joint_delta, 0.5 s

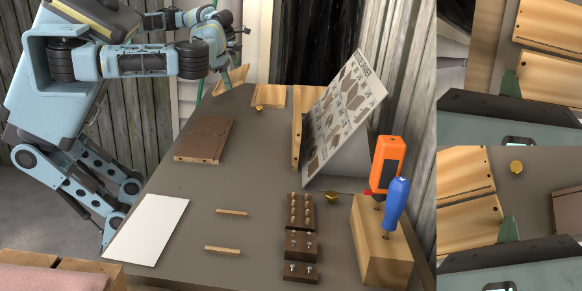R joints 120 0 -86 86 70 -97 -84, 523 69 109, 32 -8 -95, -20 -98 1, 0. L joints 116 60 -80 105 78 -80 -146, 572 322 110, 32 -5 -95, -19 -98 -1, 0. Torso joints 340. Base. Camera 470 -1253 551, 1 89 -46, 100 -1 0

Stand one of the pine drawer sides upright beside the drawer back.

R538512451605382486585501 L468559523617376623588501 B500500500
